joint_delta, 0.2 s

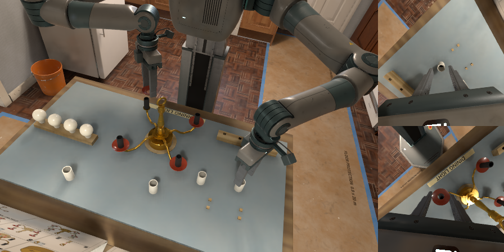R joints 82 33 -87 137 -100 92 149, 420 -92 135, 7 6 -100, 71 70 9, 57. L joints 82 48 -89 95 -96 85 -74, 635 317 88, 0 0 -100, 86 -50 0, 50. Torso joints 789. Base. Camera 1111 212 757, -67 -13 -73, -30 95 10

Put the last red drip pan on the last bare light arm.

R492480499494488498513494 B500500500
